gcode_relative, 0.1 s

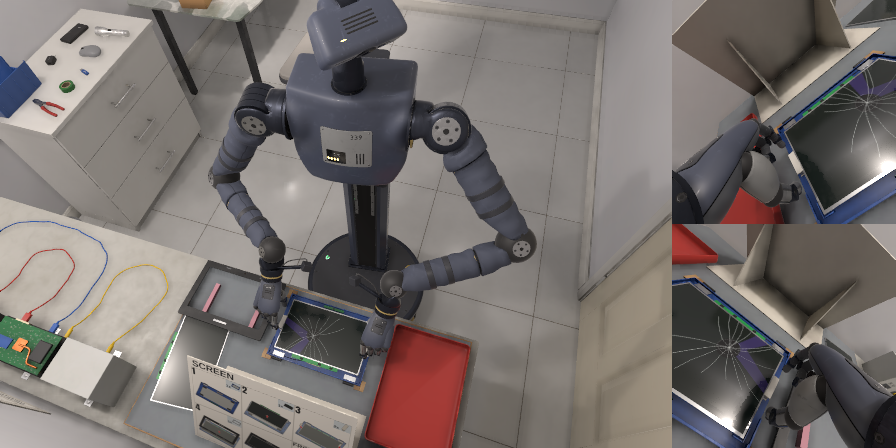R 424 -167 58, 6 4 -100, 100 -5 6, 38, tips 16 10 125, 15 83 125, 6 43 75, -10 40 66, -19 34 61. L 461 107 58, 5 -6 -100, -98 21 -6, 37, tips 15 -12 124, 15 -84 125, 6 -44 75, -10 -40 67, -20 -34 60. Base. Camera 805 183 1283, -50 -17 -85, -20 98 -8

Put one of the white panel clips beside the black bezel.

T1 G91 G1 X2.8 Y-0.3 Z0.5 A-0.8 B-0.7 C3.1 S37.7
T2 G91 G1 X2.3 Y-0.1 Z0.5 A0.4 B-1.0 C-3.3 S37.2
